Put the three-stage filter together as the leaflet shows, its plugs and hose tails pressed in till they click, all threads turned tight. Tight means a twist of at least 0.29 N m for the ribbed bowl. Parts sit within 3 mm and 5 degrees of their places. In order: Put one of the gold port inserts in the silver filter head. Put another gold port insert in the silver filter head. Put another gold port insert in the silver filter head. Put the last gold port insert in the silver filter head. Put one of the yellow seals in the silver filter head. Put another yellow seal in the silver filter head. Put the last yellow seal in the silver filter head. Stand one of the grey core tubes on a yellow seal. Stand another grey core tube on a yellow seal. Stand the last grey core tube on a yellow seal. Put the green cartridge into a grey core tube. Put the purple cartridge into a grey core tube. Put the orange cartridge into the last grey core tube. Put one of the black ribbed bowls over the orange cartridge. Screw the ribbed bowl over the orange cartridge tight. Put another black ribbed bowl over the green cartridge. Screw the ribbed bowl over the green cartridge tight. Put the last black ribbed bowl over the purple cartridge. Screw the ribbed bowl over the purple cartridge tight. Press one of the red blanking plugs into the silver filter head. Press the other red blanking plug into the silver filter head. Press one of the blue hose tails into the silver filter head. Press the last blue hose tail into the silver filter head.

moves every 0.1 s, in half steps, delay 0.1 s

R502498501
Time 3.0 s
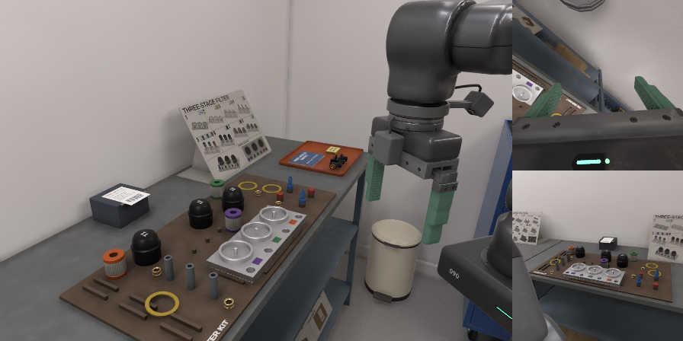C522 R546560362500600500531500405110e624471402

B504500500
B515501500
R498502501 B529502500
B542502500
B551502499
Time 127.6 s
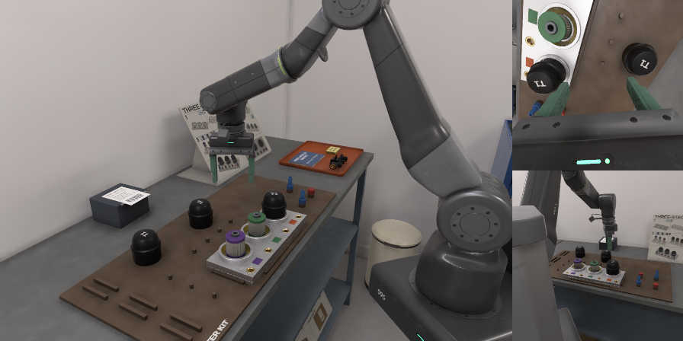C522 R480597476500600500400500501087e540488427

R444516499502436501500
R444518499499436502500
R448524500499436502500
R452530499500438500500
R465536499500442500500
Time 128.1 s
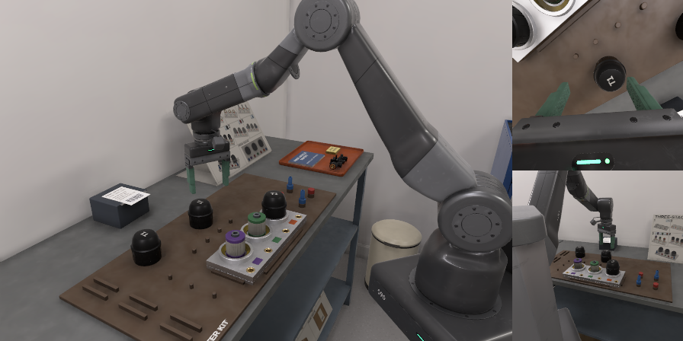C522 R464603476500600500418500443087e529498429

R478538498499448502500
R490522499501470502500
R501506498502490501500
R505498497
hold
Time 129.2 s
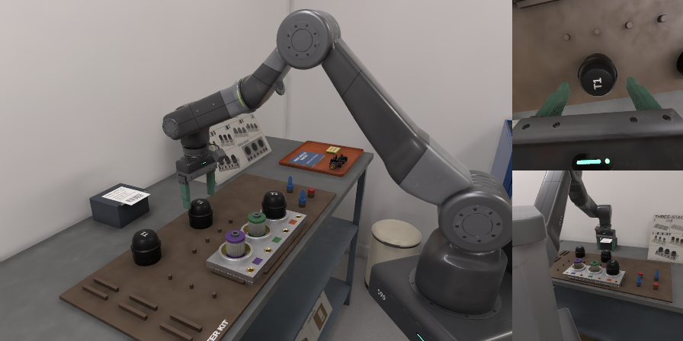C522 R458613476500600500444500417087e522505431

R502546499
R502536499
R502522499
R502514499
R502508499
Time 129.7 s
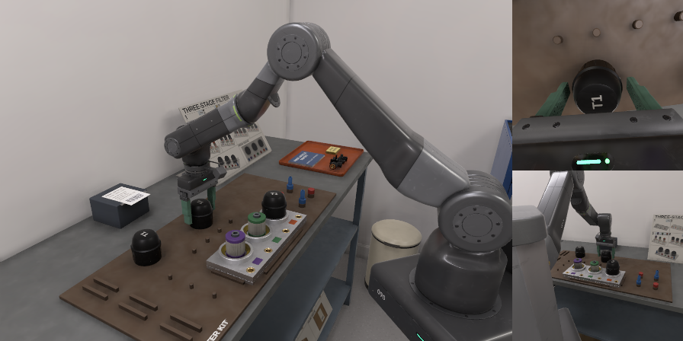C522 R458624476500600500444500417087e518510432

hold
hold
R502496499499500502472
hold
R502498501500500500500
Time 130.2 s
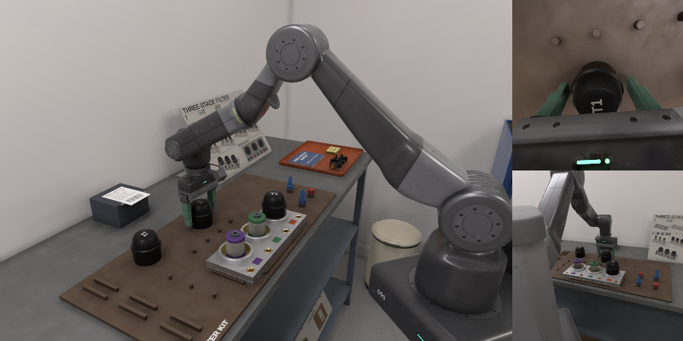C522 R458625476500600500444500417087e518510433

hold
hold
hold
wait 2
R503478497500488500500
R507456496500474500500
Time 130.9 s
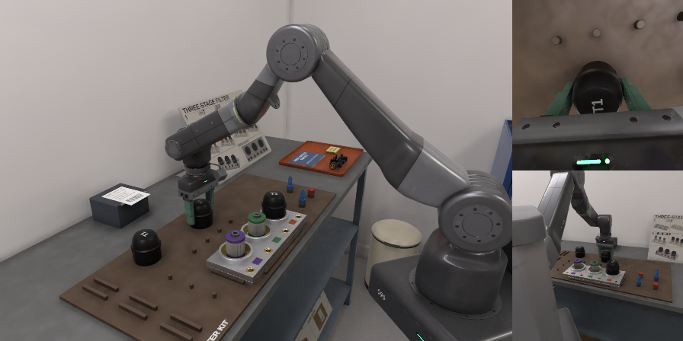C522 R458625476500600500445500416069e518510433

R517448490500456500500
R527454485500442500500
R535460481500436500500
R539466478500436500500
R542470476500436500500
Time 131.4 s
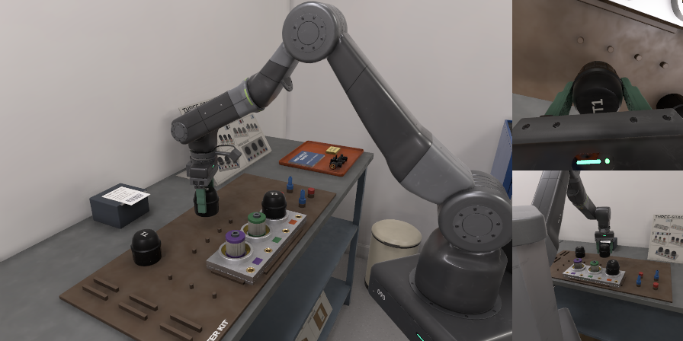C522 R464613473500600500492500400069e525501429

R544474475500436500500
R544476475501436498500
R544476475501436498500
R544476475500436500500
R545476473500436500500
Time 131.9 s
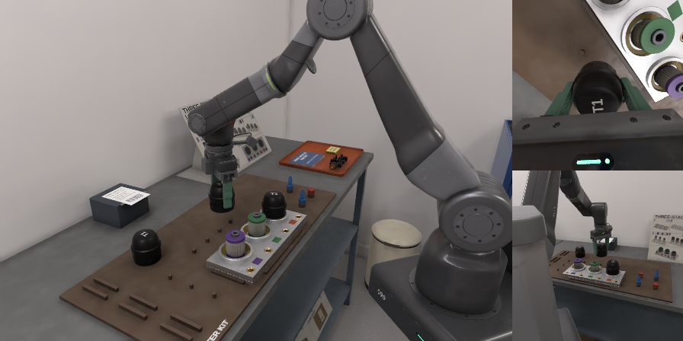C522 R475606466500600500551500414069e534492424

R545476473500436500500
R544478475500436500500
R546478476500436500500
R547478474500434500500
R547484474500434500500
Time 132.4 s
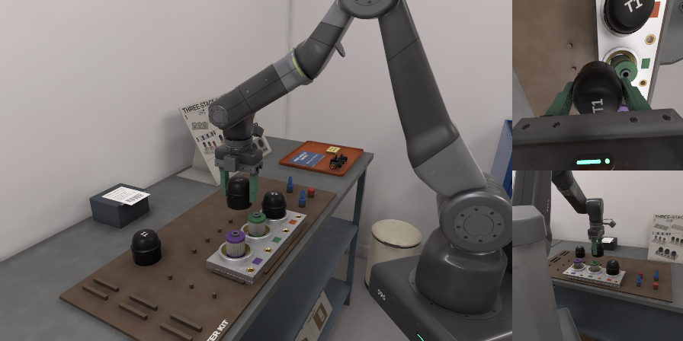C522 R488601459500600500592500460069e545483419

R546492476500436500500
R537508479500440500500
R528522483500448500500
R515518492500468500500
hold
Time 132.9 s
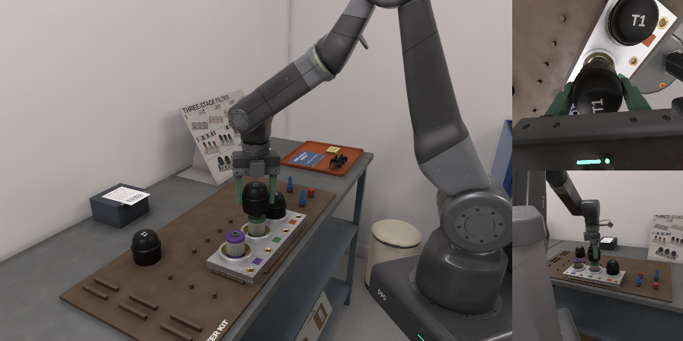C522 R497602454500600500599500514069e552479416

R502498499
hold
R502502499
R501518498
R501536498
R502546499
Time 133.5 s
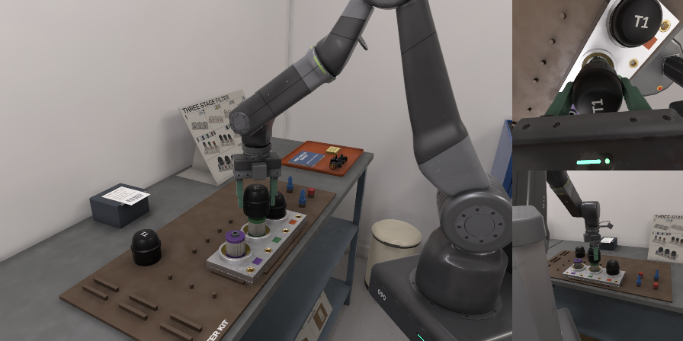C522 R497604454500600500599500516069e551480416

R502548499
R502538499
R502524499
R502512499
R502508499500506500500
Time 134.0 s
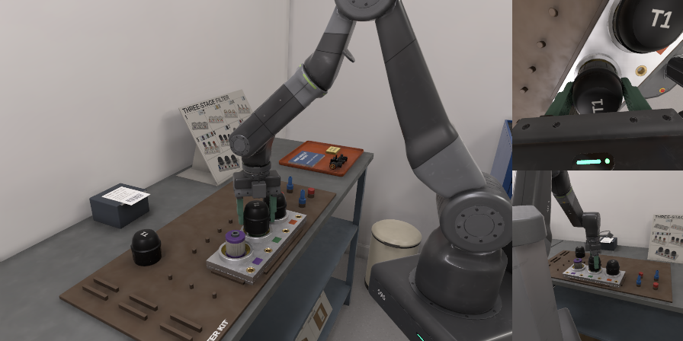C522 R497616454500600500599500516069e543484419

R501504498500546500500
R501502498500588500500
R502502499500606500500
R502502499500610500500
R502502499500610500500
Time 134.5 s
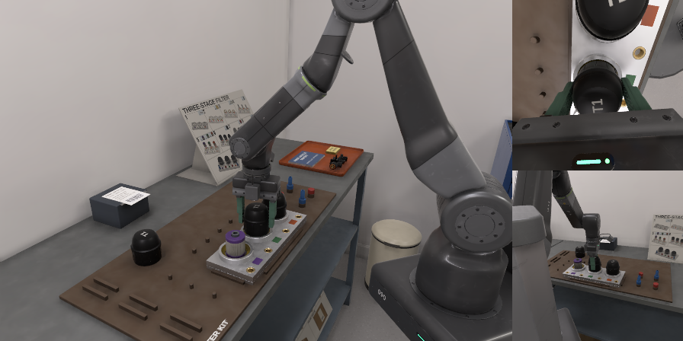C522 R497617454500600500593500462069e542485419

R502502499500610500500
R502502499500610500500
R502502499500610500500
R502502499500610500500
R502502499500608500500
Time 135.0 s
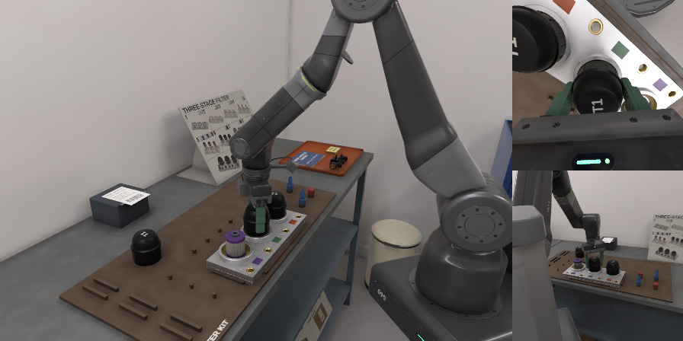C522 R497617454500600500514500401069e542485419

R502502499500608500500
R503502497500610500500
R503502497500610500500
R503502497500610500500
R503502497499610502500
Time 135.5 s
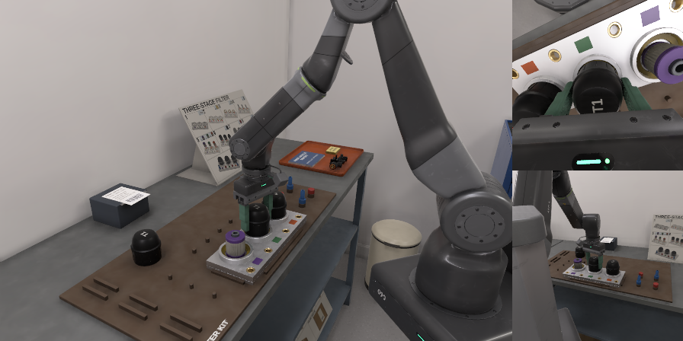C522 R497617454500600500422500438069e542485419

R503502497499610502500
R501502496499610502500
R501502496499610502500
R501502496499610502500
R501502496499602502510
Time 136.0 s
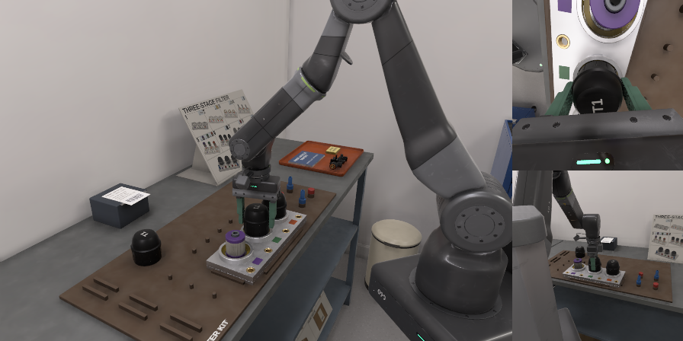C522 R497617454500600500407500536069e542485419

R501502498499564502509
hold
R501502498500504500500
hold
hold
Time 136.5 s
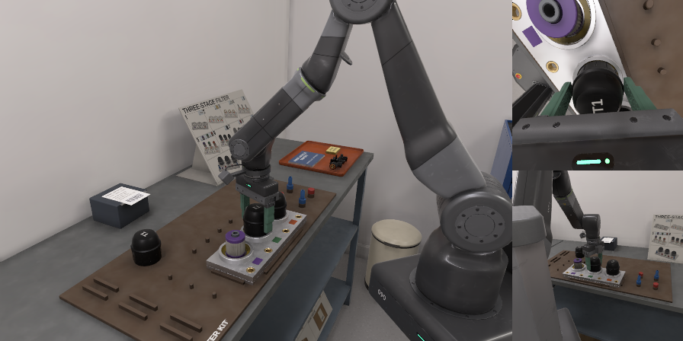C522 R497618454501600500435501576078e542486420

R503496497499492502500
R502496499499454502500
R502498499502414501500
R501500498502396501500
R501498498500392500500
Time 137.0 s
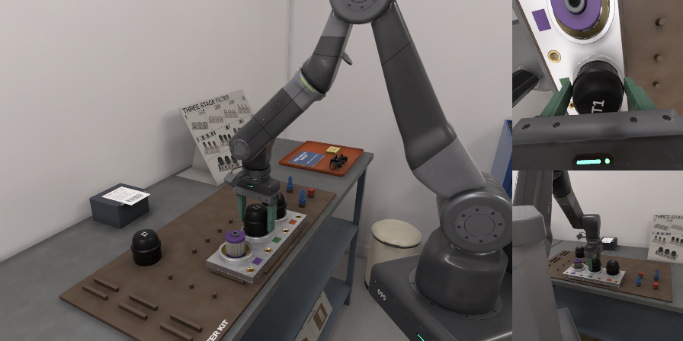C522 R497618454500600500413500550078e542485419

R502498501500390500500
R502498499500390500500
R502498499500392500500
R501498498500392500500
R501500498500392500500
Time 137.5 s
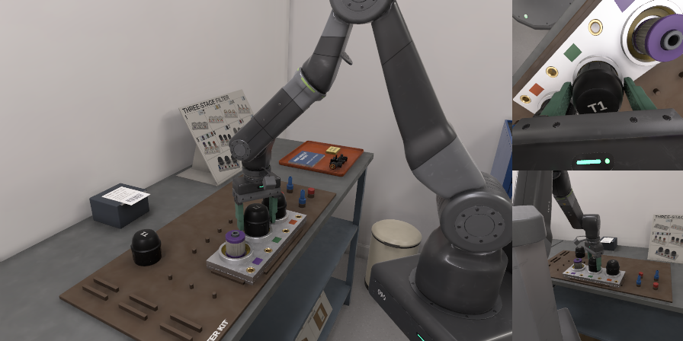C522 R497618454500600500413500450078e542485420

R502500499500392500500
R502498499500392500500
R502498499500392500500
R502498499502390501500
R502498499502390501500
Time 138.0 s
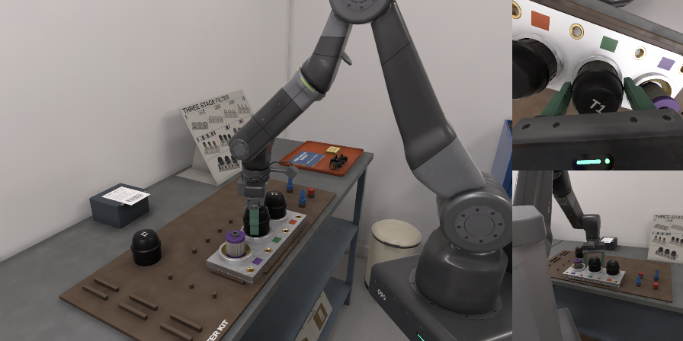C522 R497618454500600500499500400078e542485420

R501498498500392500500
R501500498500392500500
R502500499500392500500
R502498499500392500500
R502498499500392500500
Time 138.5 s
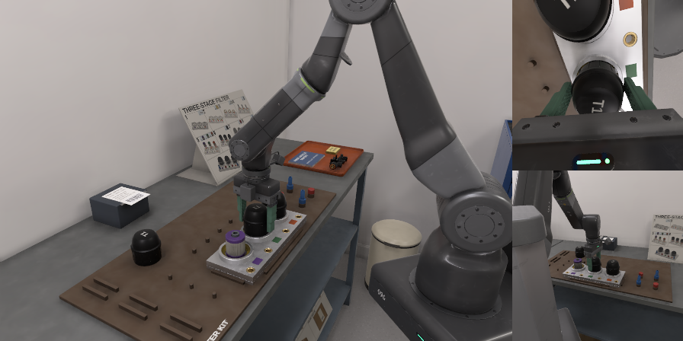C522 R497618454500600500586500449078e542485420

R502498499500400500500
R502498499500438500500
R501498498501478502500
hold
R502498499500500500481
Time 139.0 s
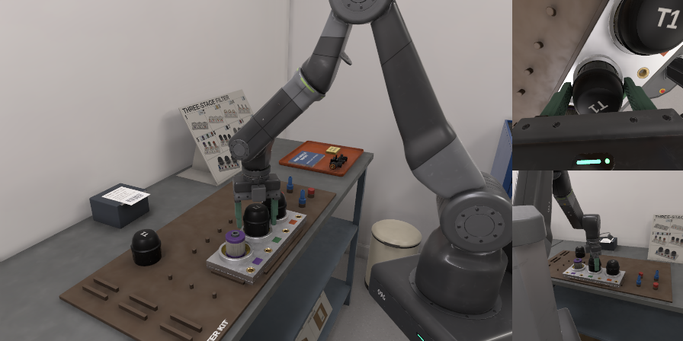C522 R497618454500600500599500517078e542485420

hold
hold
hold
hold
hold
R501500498500548500500
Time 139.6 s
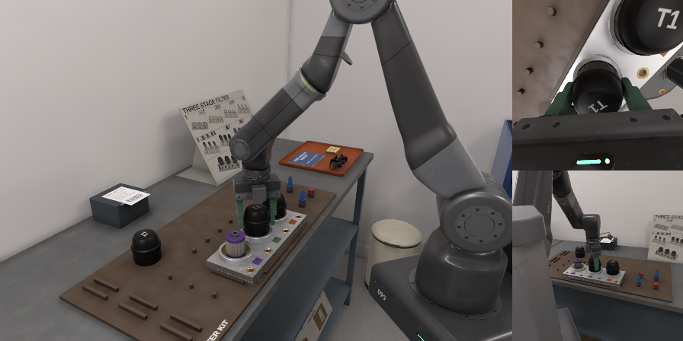C522 R497618454500600500599500517070e542485420

R501500498500594500500
R501500498500608500500
R502500499500608500500
R502500499500608500500
R502500499500608500500
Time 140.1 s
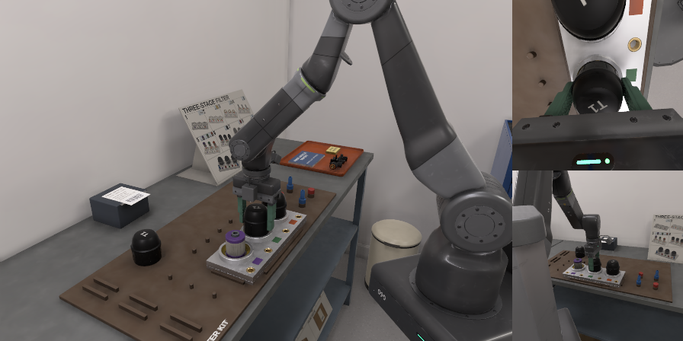C522 R497618454500600500582500443070e542485420

R502500499500608500500
R502500499500608500500
R502500499500608500500
R502500499500610500500
R502500499500610500500
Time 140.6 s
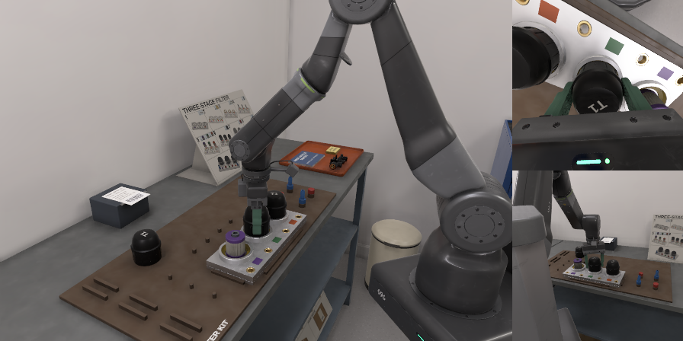C522 R497618454500600500493500400070e542485420

R502500499500608500500
R502500499500608500500
R501500498500608500500
R501500498500608500500
R501500498500608500500
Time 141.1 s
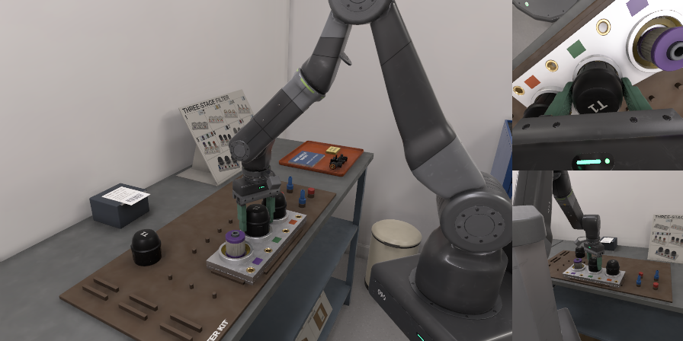C522 R497618454500600500410500456070e542486420

R501500498500610500500
R501500498500610500500
R501500498500608500500
R501500498500600500510
R501500498500562500508
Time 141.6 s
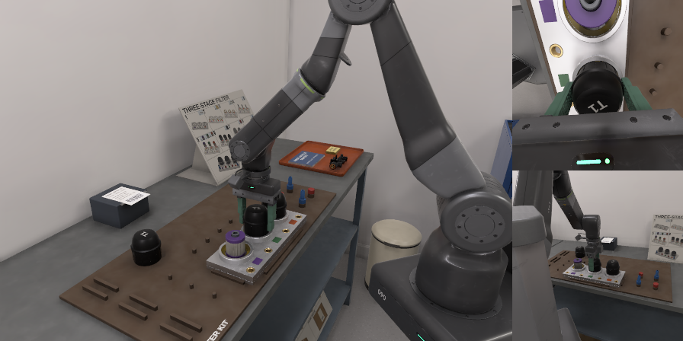C522 R497618454500600500417500555070e541486420

R501500498500522500500
hold
hold
hold
R502498499500492500500
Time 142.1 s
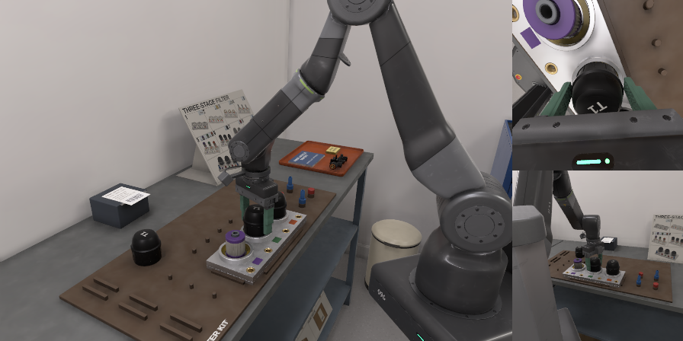C522 R497618454500600500435500576078e541486420

R502498499500454500500
R502498499499412502500
R502498499499394502500
R502498499502392501500
R502498499502392501500
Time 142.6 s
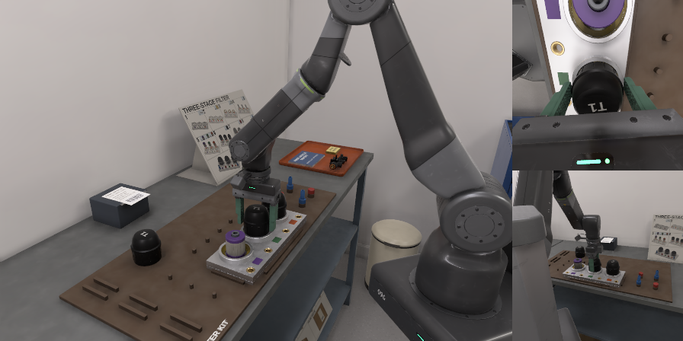C522 R497618454500600500405500530078e541486420

R502498499500392500500
R502498499500392500500
R501500498500392500500
R501500498500390500500
R502498499500390500500
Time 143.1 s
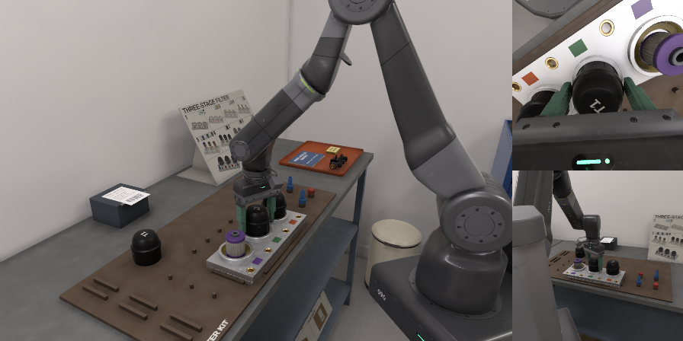C522 R497618454500600500425500433078e541486420

R502498499502392501500
R502498499502392501500
R502498499500392500500
R502498499500392500500
R501498498502392501500
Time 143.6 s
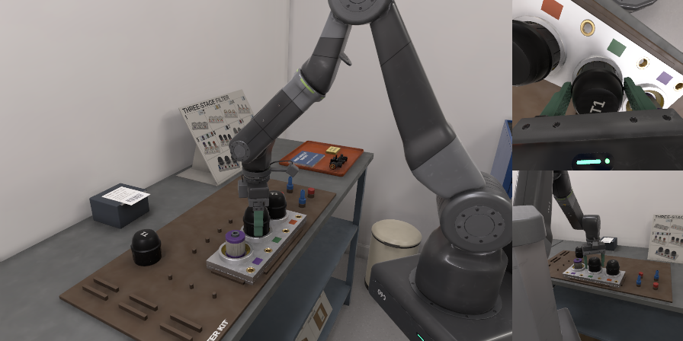C522 R497618454500600500520500402078e541486420

R501498498502392501500
R502498499500392500500
R502500499500392500500
R502500499500392500500
R502498499500398500500
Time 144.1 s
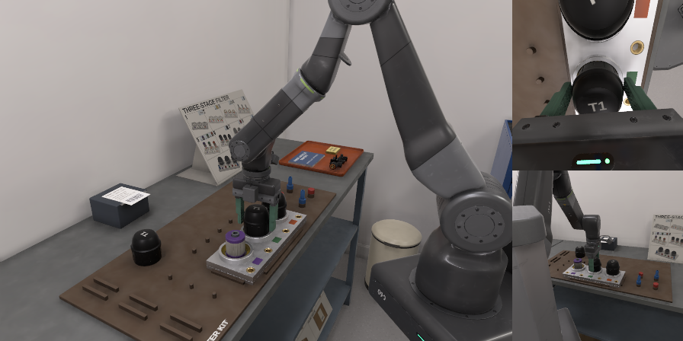C522 R497618454500600500595500468078e541486420

R502498499500438500500
R501498498502480501500
hold
R502498499500500500481
hold
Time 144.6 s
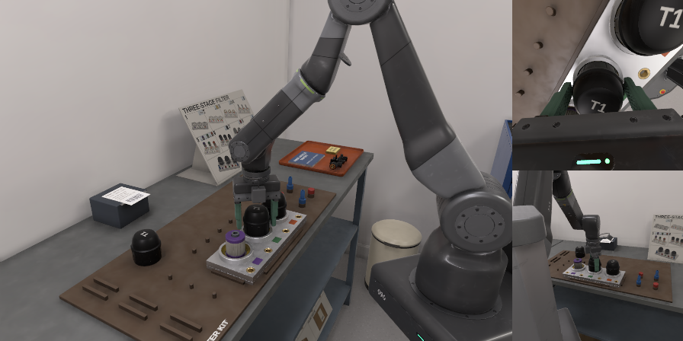C522 R497618454500600500599500516078e541486420

hold
hold
hold
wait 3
R501500498499546502500
R501500498499590502500
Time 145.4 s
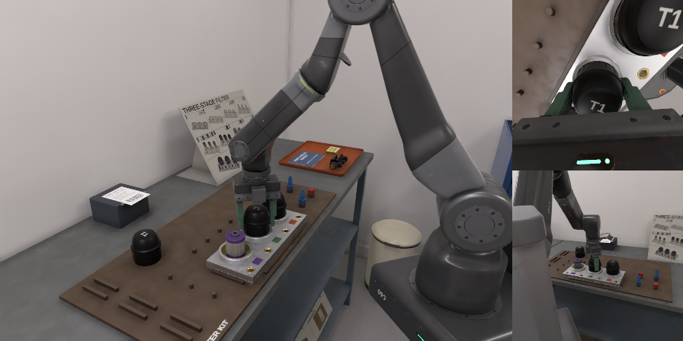C522 R497618454500600500599500516069e541486420

R501500498500604500500
R501500498500606500500
R501500498500606500500
R501500498500606500500
R501500498500606500500
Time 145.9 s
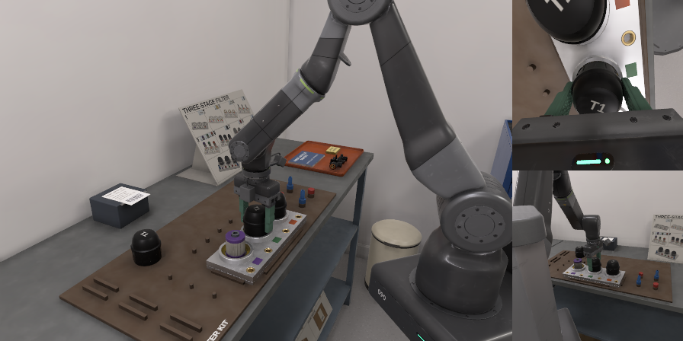C522 R497618454500600500571500429069e541486420

R501500498500606500500
R501500498500606500500
R501500498500606500500
R501500498500606500500
R501500498500606500500
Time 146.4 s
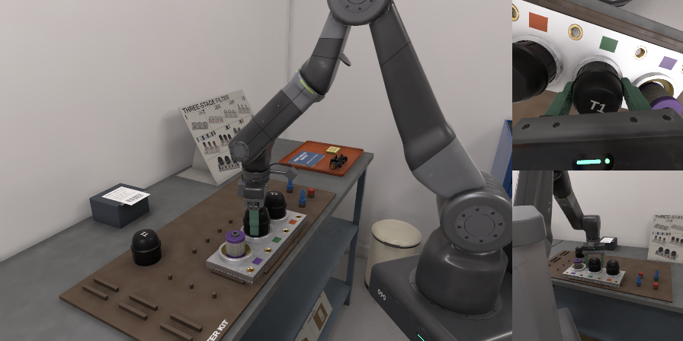C522 R497619454500600500477500403069e541486420

R501500498500606500500
R501500498500606500500
R501500498502606501500
R501500498502608501500
R501500498500608500500
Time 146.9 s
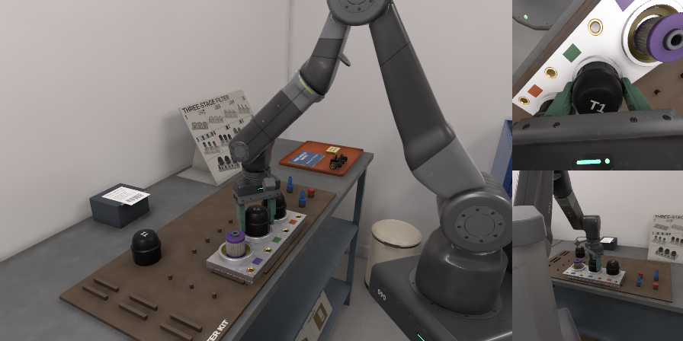C522 R497619454500600500405500469069e541486420

R501500498500606500500
R501500498500606500500
R501500498500602500500
R501500498500586500500
R501500498500568500500
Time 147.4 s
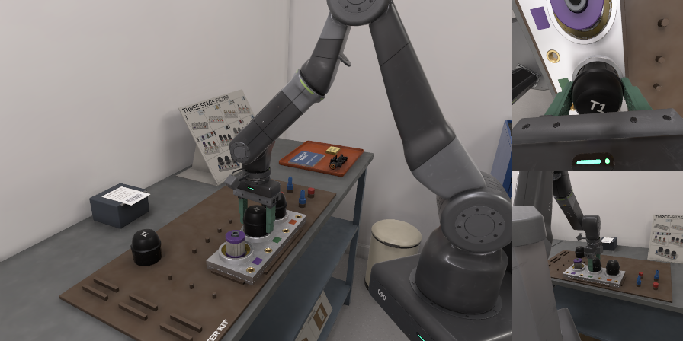C522 R497619454500600500423500564069e541486420

R501498498500556500500
R501498498500546500500
R501498498500528500500
hold
hold
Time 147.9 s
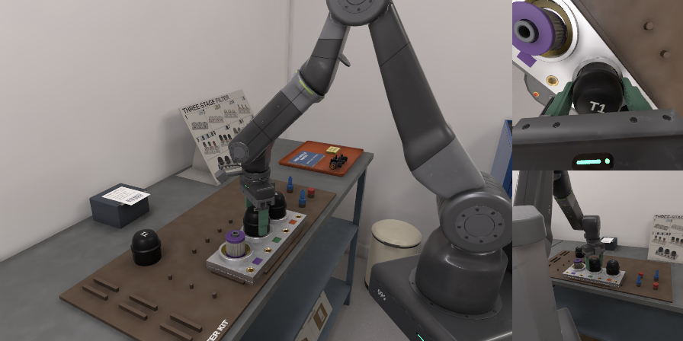C522 R497619454500600500459500591069e541486420

hold
hold
R502498499500506500512
hold
hold
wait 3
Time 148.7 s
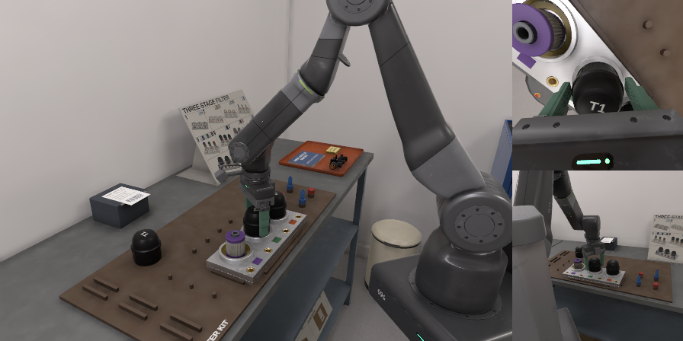C522 R497619454500600500461500592081e541486420

R502484499
R502456499
R501432498499490502500
R497418497500468500500
R487416494500452500506
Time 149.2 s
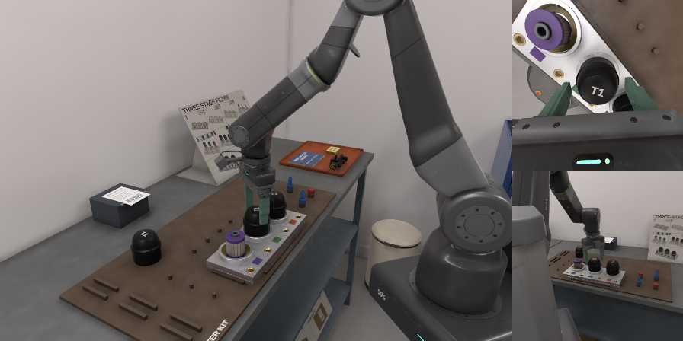C522 R497608454500600500456500590081e547482418

R472424490500442500500
R454442485500438500500
R439462481500436500500
R429478478500436500500
R425492477500438500500
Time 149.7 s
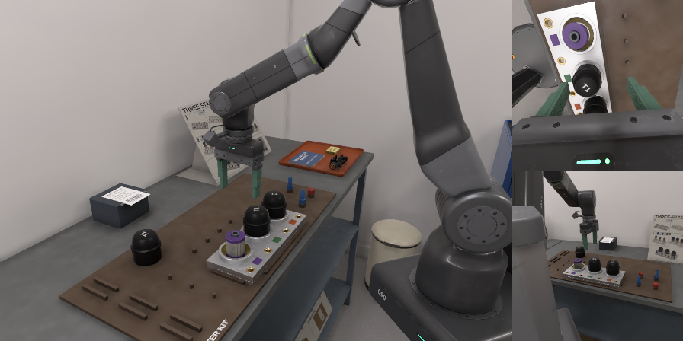C522 R485592450500600500414500551087e551479413

R425504477500438500500
R425510477500436500500
R427514478500436500500
R427518478499438502500
R427518478499438502500
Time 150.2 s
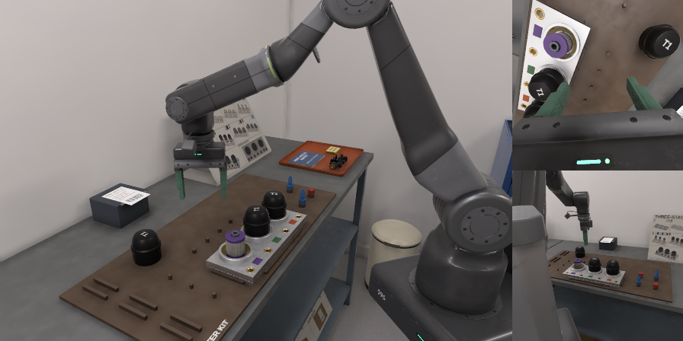C522 R464594445501600500400501493087e537487412

R429518478499436502500
R429520478499436502500
R429520478502438501500
R429524478502438501500
R434530477499436502500
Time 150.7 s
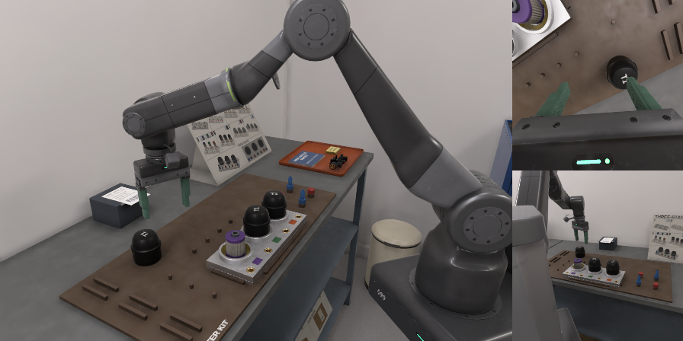C522 R443600439501600500423501437087e522499411

R445538482499440502500
R462544487499448502500
R479536492500462500500
R494516498
hold
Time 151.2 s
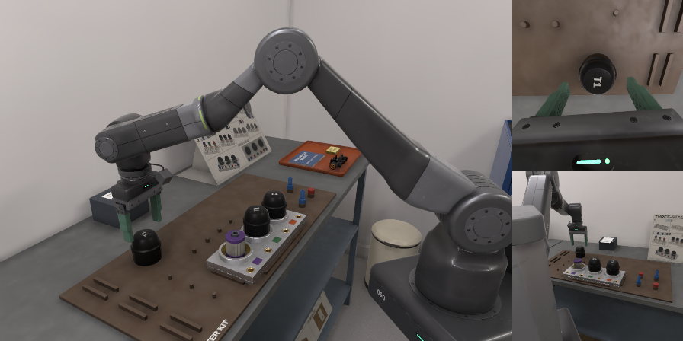C522 R431611435501600500459500409087e511511409

R504496499499500502500
hold
R502498499
hold
R502500499
R502514499
R502530501
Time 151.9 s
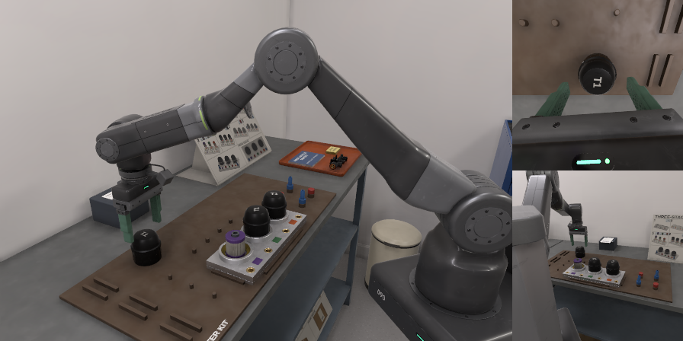C522 R431611435500600500460500409087e511511409

R500544500
R502550499
R502542499
R502530499
R502518499
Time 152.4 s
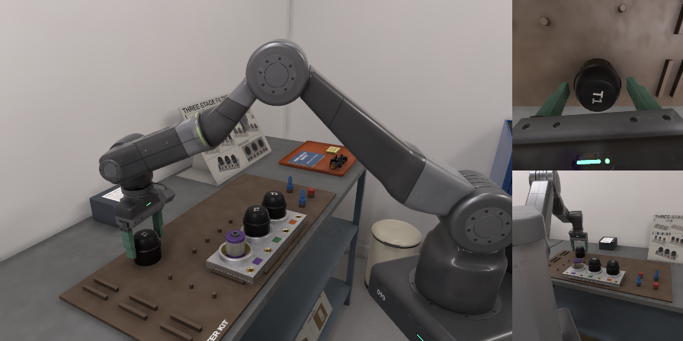C522 R431622436500600500460500409087e507517410

R502510499
hold
hold
R502498499500500500472
hold
hold
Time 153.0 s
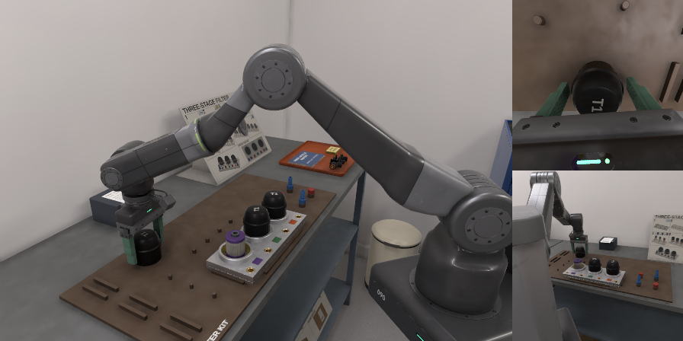C522 R431625436500600500459500409087e506518410

hold
hold
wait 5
R504496499
hold
hold
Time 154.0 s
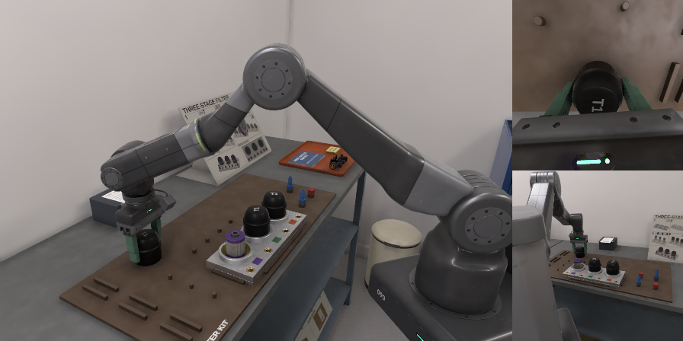C522 R431625436500600500459500409070e506518410

hold
R502478499502490501500
R507456498502478501500
R521448498500462500500
R534454497500448500500
R542460497500442500500
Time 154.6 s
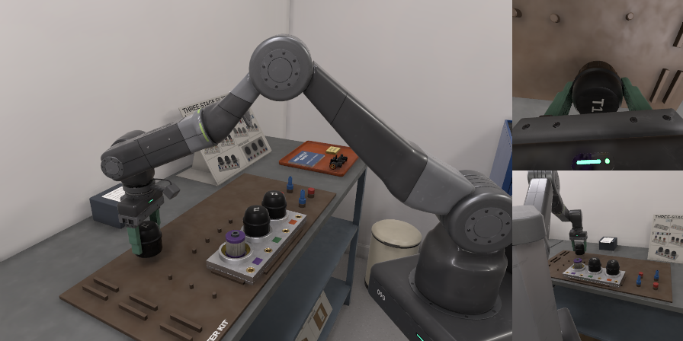C522 R433618435500600500476500403070e510513409

R547466497500440500500
R551472496500440500500
R554476494500440500500
R555478495501440498500
R555480497501440498500
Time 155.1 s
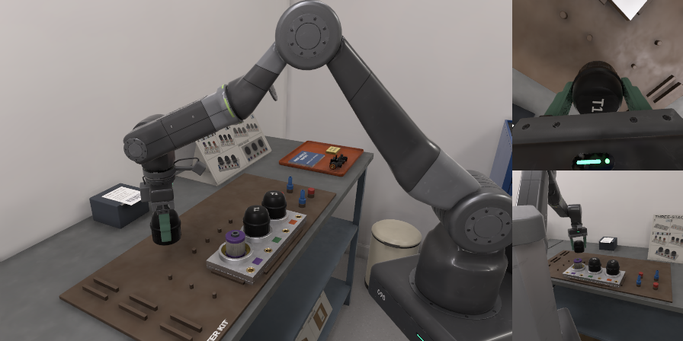C522 R446610435499600500532500405070e520501409

R555480497500440500500
R555478495500442500500
R555478495500442500500
R555478495500440500500
R555478497500440500500
